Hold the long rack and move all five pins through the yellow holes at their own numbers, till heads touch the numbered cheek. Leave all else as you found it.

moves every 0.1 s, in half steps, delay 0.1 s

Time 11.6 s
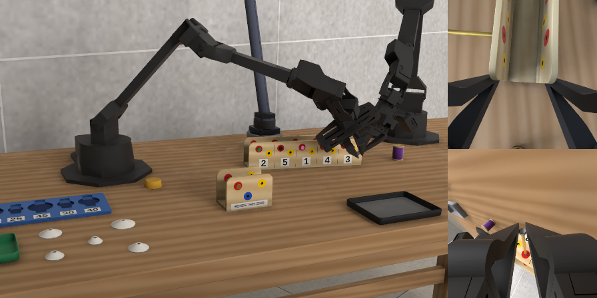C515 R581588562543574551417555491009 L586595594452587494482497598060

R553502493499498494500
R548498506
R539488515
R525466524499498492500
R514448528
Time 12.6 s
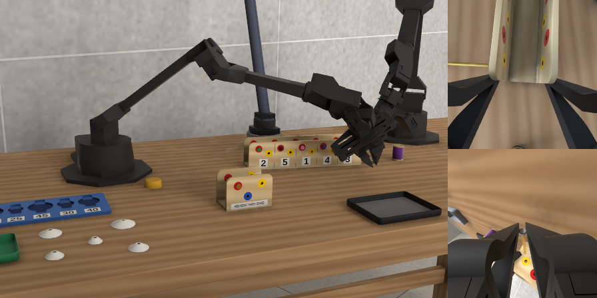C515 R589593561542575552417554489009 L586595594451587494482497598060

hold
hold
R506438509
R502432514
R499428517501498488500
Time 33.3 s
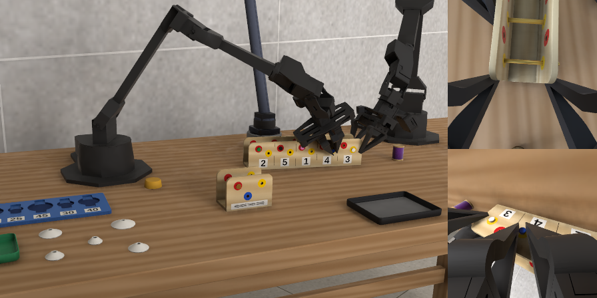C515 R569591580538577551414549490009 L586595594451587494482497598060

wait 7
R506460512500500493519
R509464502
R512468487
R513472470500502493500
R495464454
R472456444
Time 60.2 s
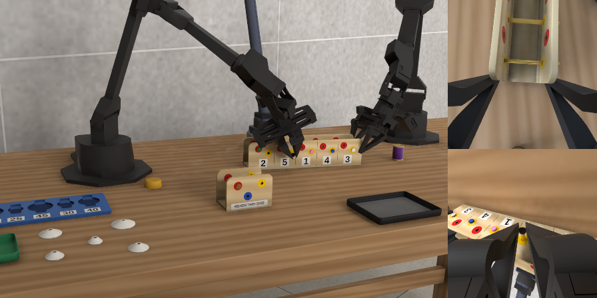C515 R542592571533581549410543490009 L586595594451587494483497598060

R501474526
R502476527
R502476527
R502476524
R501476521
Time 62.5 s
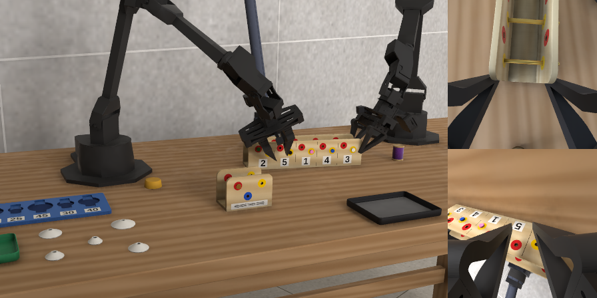C515 R531590566531581549409541490028 L586595594451587494483497598060

R446474492498498499500
R460474507498498499500
R475476516
R488478519
R497480518
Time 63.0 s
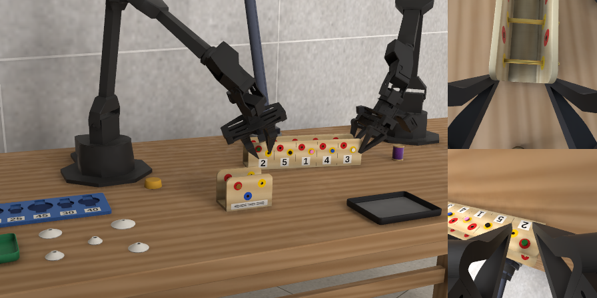C515 R523589566530582549409539489028 L586595594451587494483497598060

hold
hold
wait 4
R502482514
R500482523
R499482532501500496500
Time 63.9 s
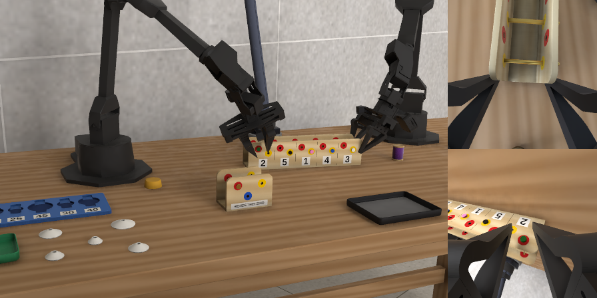C515 R522589568529582549409539489028 L586595594451587494483497598060

R499482532
R499482527
R500484520
R502484514
R503484510
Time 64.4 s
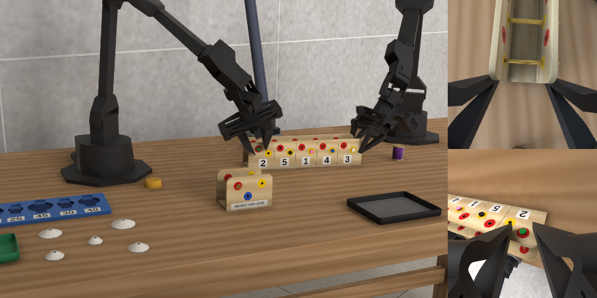C515 R521589572529582549409539489028 L586595594451587494483497598060

hold
R503482510501500496472
hold
hold
hold
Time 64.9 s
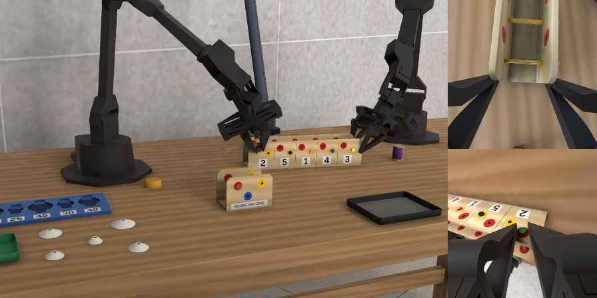C515 R521589572529582549409539489010 L586595594451587494483497598060

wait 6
R509484502
R512486494499500494500
R514486488
R516486482
R517486475
R519486469
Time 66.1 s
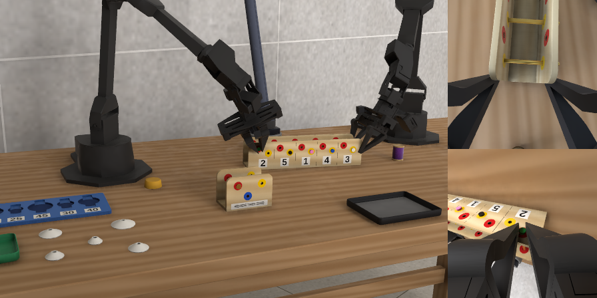C515 R522589571529582549409539489009 L586595594451587494483497598060

R519486465
R520486460
R521486453
R521486443498502493500
R522484431
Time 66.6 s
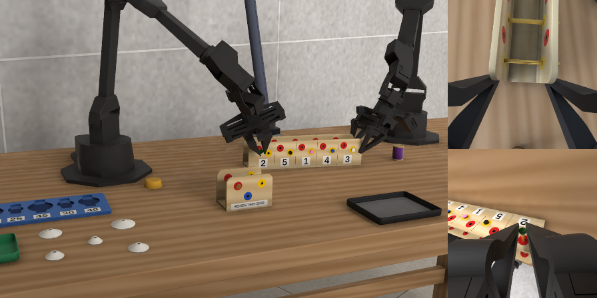C515 R523589566529582549409539489009 L586595594451587494483497598060

R521484426
R523486424
R524488425499500494500
R532494434
R541502446
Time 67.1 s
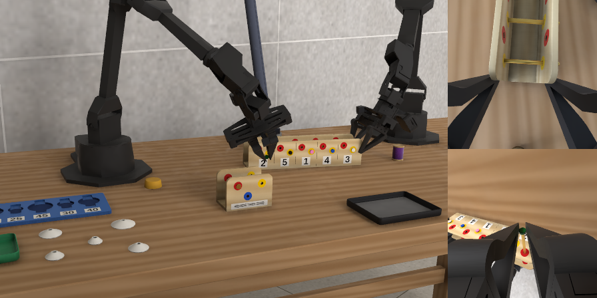C515 R525588553530582549409540489009 L586595594451587494483497598060

R550512468
R555518487
R550512500
R542502514
R525488519
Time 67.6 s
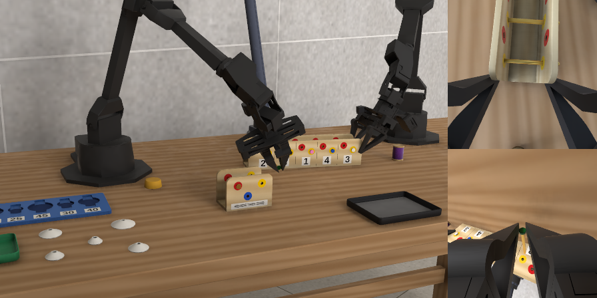C515 R533593548530582549409540489009 L586595594451587494483497598060

R513478520
R508476513
hold
hold
hold
hold
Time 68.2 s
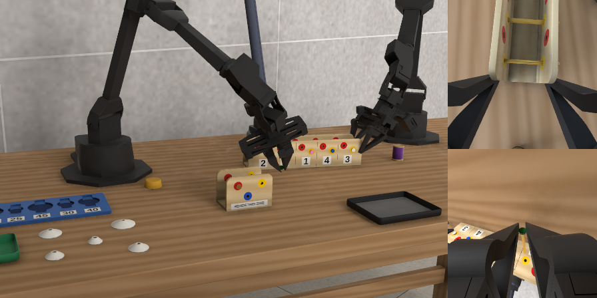C515 R533594550530582549409540489009 L586595594451587494483497598060

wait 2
R504472508
R500466513499498494500
R498462516
R497462518
R498466516
R499470514
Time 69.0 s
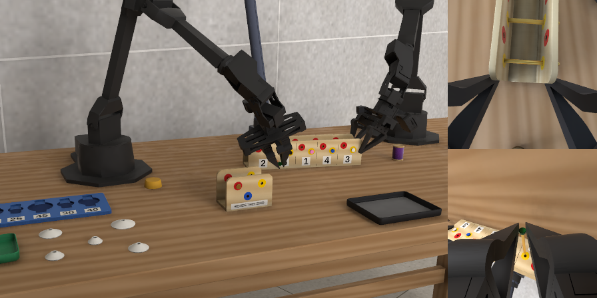C515 R532591552530582549409540489009 L586595594451587494483497598060

hold
hold
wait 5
R505476506
R506476509
R506478512499500494500
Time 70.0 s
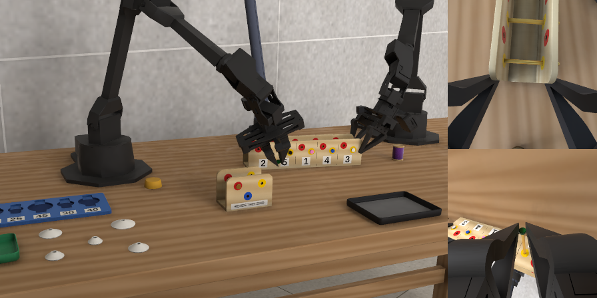C515 R532591553530582549409540489009 L586595594451587494483497598060

hold
R506480509
R506480509
R506480509
R504480511
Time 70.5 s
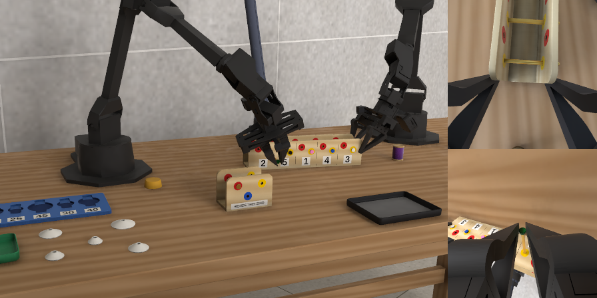C515 R532591554530582550409540489009 L586595594451587494483497598060

R504480511
R505480514
R503478515
R503478520
hold
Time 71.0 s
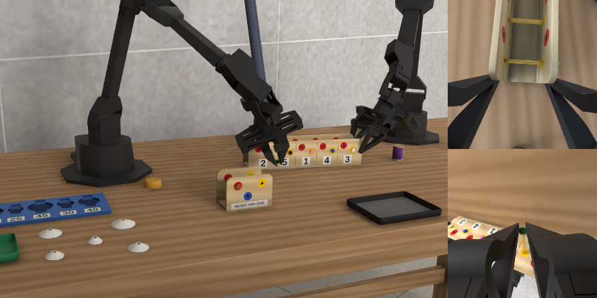C515 R531591556530582550409540489009 L586595594451587494483497598060

hold
hold
R505478506
hold
R503478515
R500478523
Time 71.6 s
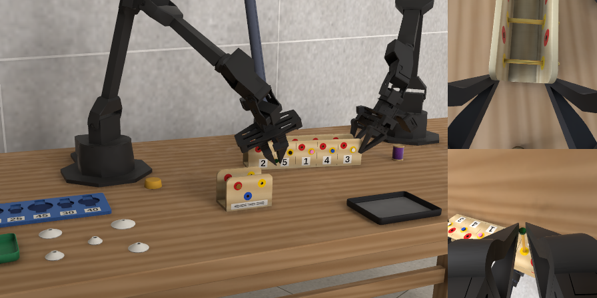C515 R531591557530582550409540489009 L586595594451587494483497598060

R499478532
R497478538501502496500
R498480539
R498480539
R500480533499502494500
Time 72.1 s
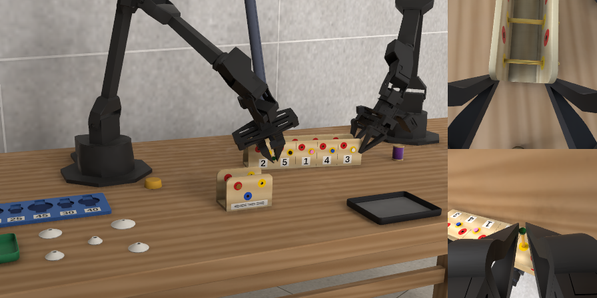C515 R530592563530582550409540490009 L586595594451587494483497598060

R501480526
R502480517
hold
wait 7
R506480509
R504480511
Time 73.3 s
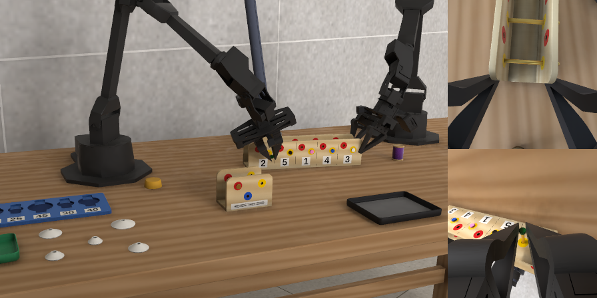C515 R529592566530582549409540490009 L586595594451587494483497598060

R505480514
R505480514
R505480514
R505480514
hold
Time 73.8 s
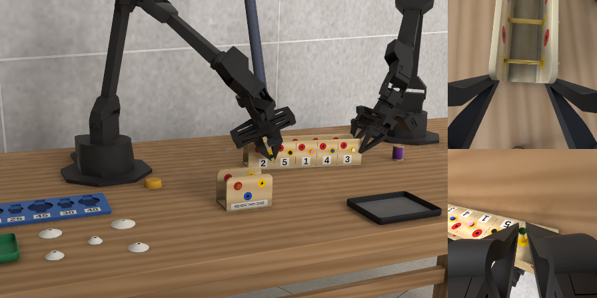C515 R529592567530582549409540490009 L586595594451587494483497598060

R504480511
R503480512
R503478515
R501478518
R501480521
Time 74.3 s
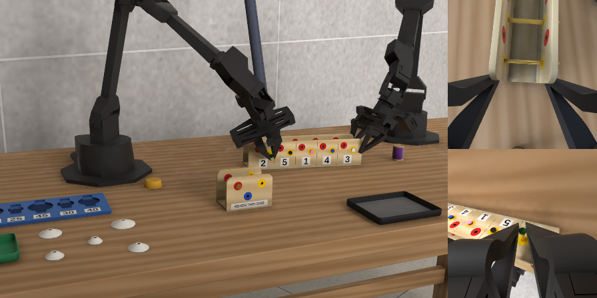C515 R529592568530582549409540490009 L586595594451587494483497598060

R499480527
R499482527
R501482526500500497500
R500482523
R501482521
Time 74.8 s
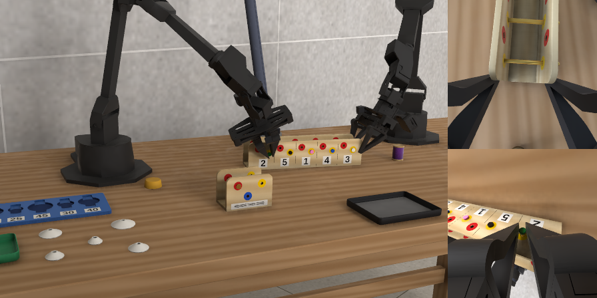C515 R528592571530582549409540490009 L586595594451587494483497598060

R502484517
hold
hold
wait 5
R504484508501500496519 L498490493
R506484502499500494500 L499488492
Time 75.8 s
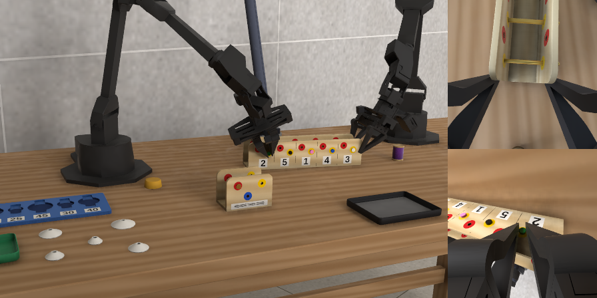C515 R528592573530582549408539490009 L586595594451587494483497598060

R510488490 L499486492
R510490480 L499486492497498500500
R500494477498500496500
R489496479 L499486492496498502500
R485496493498500496500
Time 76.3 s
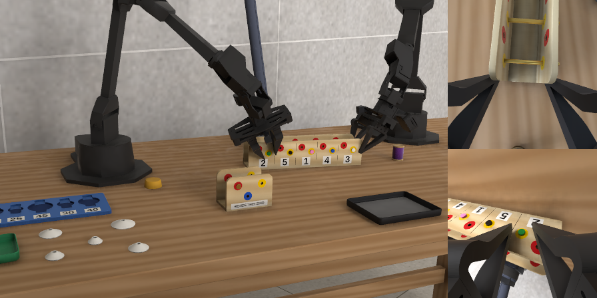C515 R528592571530582549409540490028 L586595594452587494483497598060

R484494508500498497500
R492486514
R498484519
R500484520499500494500
R502482514
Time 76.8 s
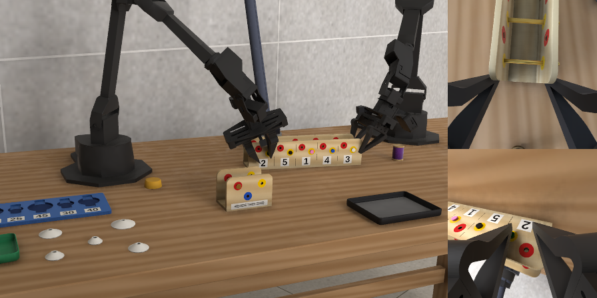C515 R525594571529582549408538490028 L586595594452587494483497598060

R510482497
R517478478 L497484490
R519452465500498493500 L497478488494498501500
R521422453500500490500 L495470484496496499500
R515396451498500489500 L498472476497492498500
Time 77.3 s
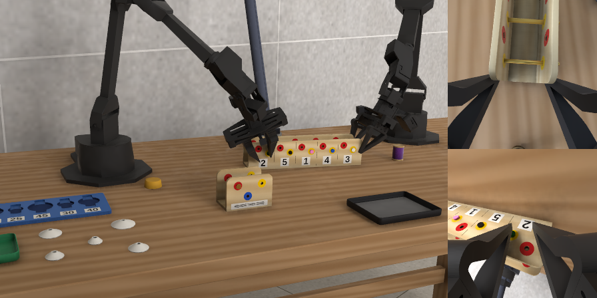C515 R525592570529582549408539489028 L586595594452588494483497598060

R514376452497496488500 L500474467496488499500
R519384442497490485500 L502478461494484501500
R527402425493484482500 L503482457496482502500
R536416407493482480500 L503486450496480502500
R540426395491480478500 L504488445496478502500
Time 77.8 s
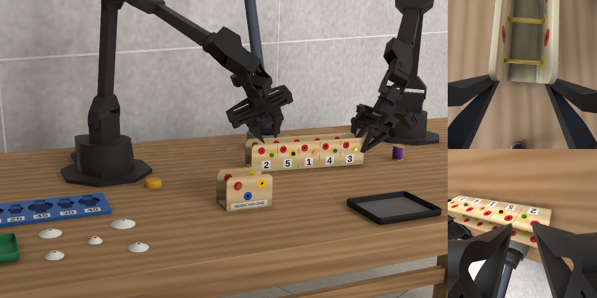C515 R527577561530581550411542485028 L586594592455589493477496597060

R541434393491480478500 L504490445494476501500
R540438395491480478500 L506490446494474501500
R538442403490480480500 L506490446494474501500
R534450415492484481500 L507490448494474501500
R528458431492486484500 L507490448494476501500
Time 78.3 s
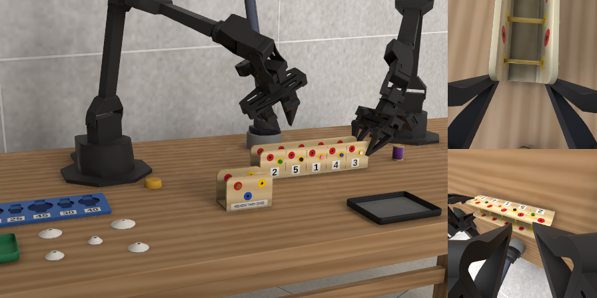C515 R534565540532580551421552469028 L587595585457589487463496593060

R521466446494490488500 L508490450494478501500
L505490454495480504500
L506494459495482504500
R507482488 L507500470496484505500
L509508479496486505500
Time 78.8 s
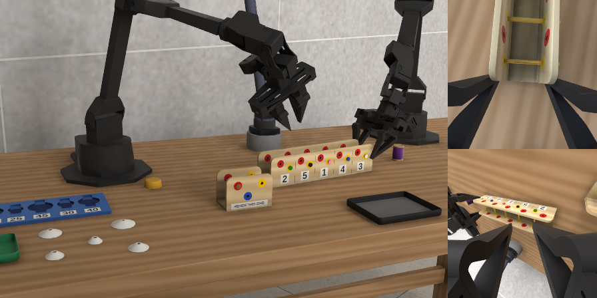C515 R536563533533580551425554463028 L587595579459589481453497588060

L509504482496490505500
L508500483
L508498486496494502500
hold
L508498489497496500500
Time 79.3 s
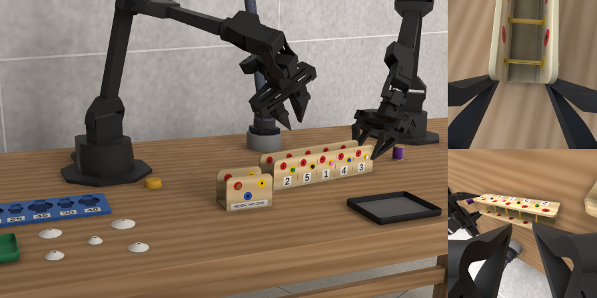C515 R536563533533580551425555463028 L587595578457588479451497587060

hold
hold
L503492490497498500510
L500486490496500502500
L505478494
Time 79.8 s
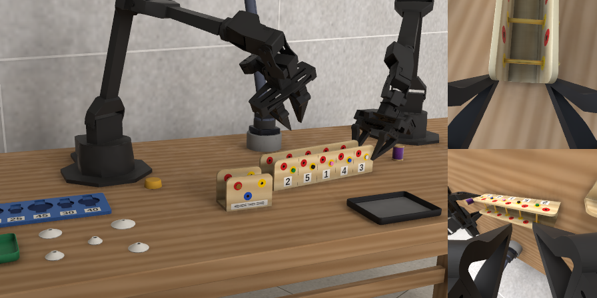C515 R536563533533580551425555463028 L587596578457588478451497587066

L511470498496498502500
L520458503
L530448507
L536436515
L541426519
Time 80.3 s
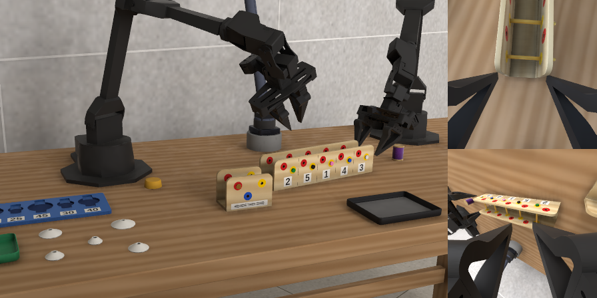C515 R536563533533580551425555463028 L590591580457588478451497587066

L545412517
L545402514494498501500
L543404513
L537412511
L528424506
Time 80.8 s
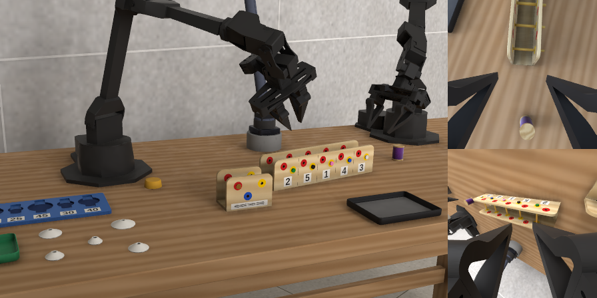C515 R536563533533580551425555463028 L598577584458588479450497587066

L519436502
L511452496
L506464492
hold
hold
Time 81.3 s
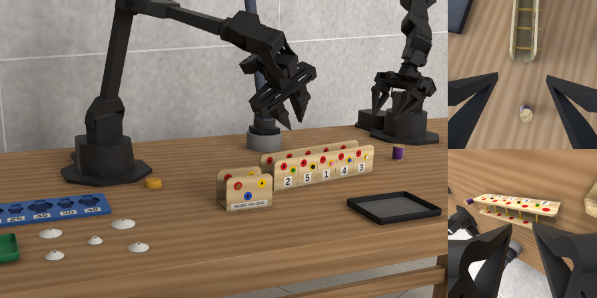C515 R536563533533580551425555463028 L601572586458588479451497587066

hold
hold
hold
hold
hold
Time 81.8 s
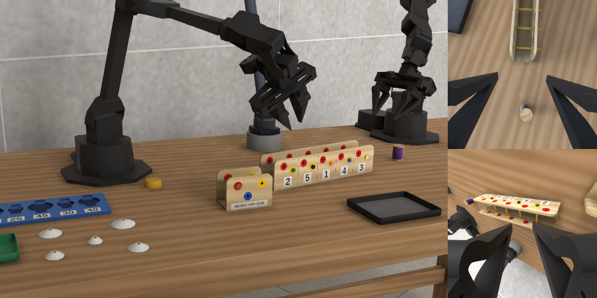C515 R536563533533580551425555463028 L601572586458588479451497587066

hold
hold
hold
hold
hold
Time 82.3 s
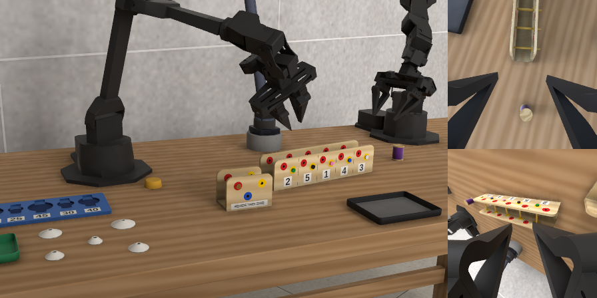C515 R536563533533580551425555463028 L601572586458588479451497587066

done
